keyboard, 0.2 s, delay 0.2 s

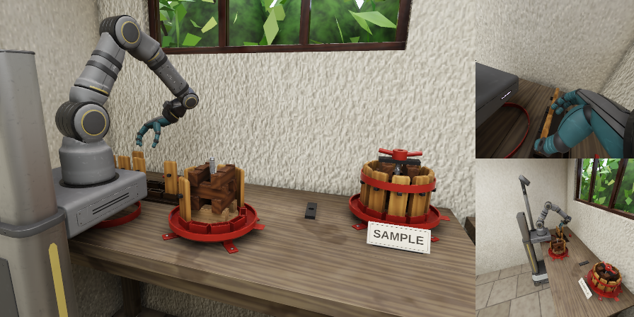R -319 238 1099, -25 86 -44, -87 0 50, 56, tips 13 5 104, 20 73 105, 5 74 105. Base. Camera 444, 0 26 97, 100 0 0

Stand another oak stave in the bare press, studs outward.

> a21 f11 w31 q3
